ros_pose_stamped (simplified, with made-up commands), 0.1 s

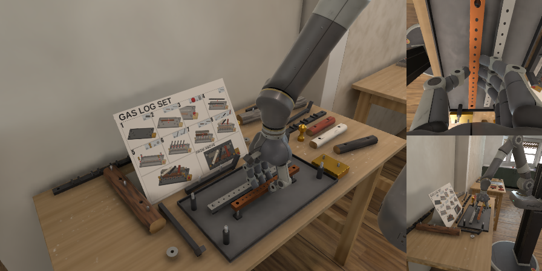R 450 102 69, 3 -1 -100, 99 -15 3, 15, tips 0 -21 174, 30 17 178, 0 17 178, -30 18 177. Base. Camera 114 653 644, 62 -57 -54, -70 -71 -6
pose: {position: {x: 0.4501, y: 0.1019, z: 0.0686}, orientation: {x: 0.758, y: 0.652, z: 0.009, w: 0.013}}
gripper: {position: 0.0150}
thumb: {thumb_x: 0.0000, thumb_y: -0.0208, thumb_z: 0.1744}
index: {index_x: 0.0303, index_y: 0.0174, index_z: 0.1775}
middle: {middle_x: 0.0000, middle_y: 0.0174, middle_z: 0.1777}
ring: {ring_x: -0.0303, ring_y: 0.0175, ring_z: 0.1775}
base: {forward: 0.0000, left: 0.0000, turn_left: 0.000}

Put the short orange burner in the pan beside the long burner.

pose: {position: {x: 0.4489, y: 0.1026, z: 0.0665}, orientation: {x: 0.758, y: 0.652, z: 0.013, w: 0.014}}
gripper: {position: 0.0004}
thumb: {thumb_x: 0.0000, thumb_y: 0.0152, thumb_z: 0.1544}
index: {index_x: 0.0303, index_y: -0.0028, index_z: 0.1683}
middle: {middle_x: 0.0000, middle_y: -0.0037, middle_z: 0.1685}
ring: {ring_x: -0.0303, ring_y: -0.0026, ring_z: 0.1683}
base: {forward: 0.0002, left: 0.0000, turn_left: 0.000}
